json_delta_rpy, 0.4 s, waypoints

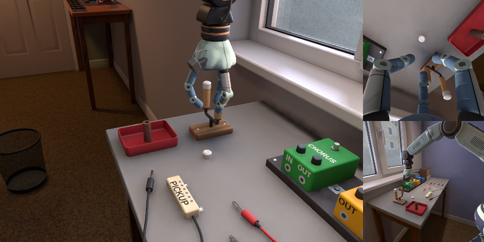R 591 -89 139, 0 0 -100, 0 100 0, 39, tips 0 -27 146, 24 14 146, -23 13 146. Camera 221 -612 436, 43 77 -48, 87 -49 0

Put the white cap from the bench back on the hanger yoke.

{"arm": {"position": {"x": -16.4, "y": -14.5, "z": -93.6}, "rotation": {"roll": -0.1, "pitch": 0.2, "yaw": 0.0}, "index": {"index_x": 0.0, "index_y": -0.1, "index_z": 0.0}, "middle": {"middle_x": -0.4, "middle_y": 0.3, "middle_z": -0.3}}}
